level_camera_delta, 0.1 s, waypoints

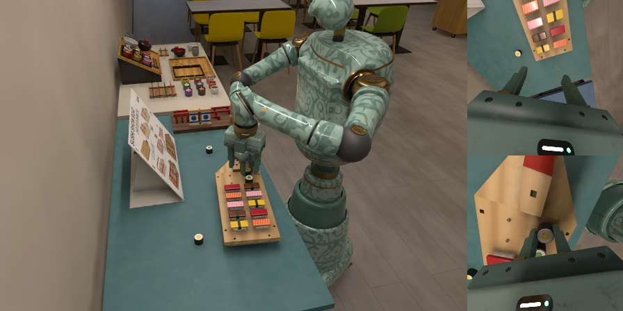R 67 875 1150, 0 100 2, 80 -1 60, 31. L 39 622 838, 0 100 0, 92 0 -39, 69. Base. Camera 1713, 1 57 82, 100 -1 0

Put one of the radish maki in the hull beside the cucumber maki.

R500504500500499500494 L500500500500500500500 B500500500
